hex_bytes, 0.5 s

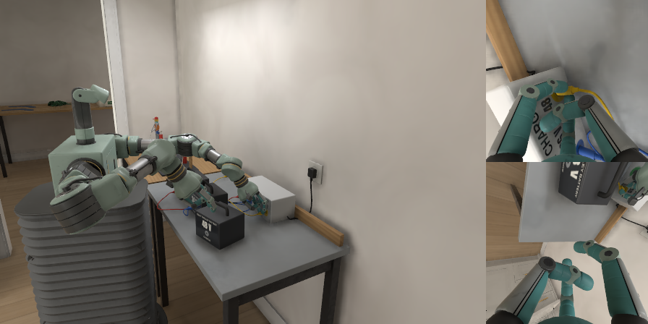R -108 470 949, 53 82 21, 76 -57 30, 31, tips 0 28 102, 18 11 147, -18 11 146. L 86 640 1262, 54 84 -4, -69 41 -59, 18, tips 0 -28 98, 12 0 142, -12 -2 142. Base. Camera 685, 0 31 95, 100 -1 0

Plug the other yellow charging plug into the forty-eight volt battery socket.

8007FC7FB800800800C7C8008008008008008008008008007FA7FF7F9800800800C428008008008387B48467C07C5845800800800
